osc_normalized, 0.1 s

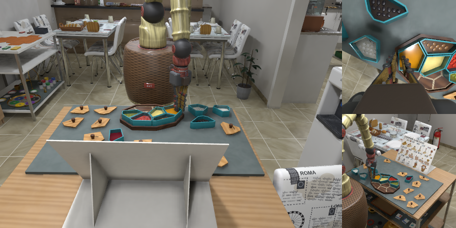R 451 179 61, 0 -1 -100, 65 -76 1, 15. Base. Camera 1496 195 599, -87 -4 -48, -7 100 3

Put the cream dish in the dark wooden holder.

[-0.002, -0.002, 0.019, 0.000, 0.000, 0.000, 0.77, 0.000, 0.000, 0.000]
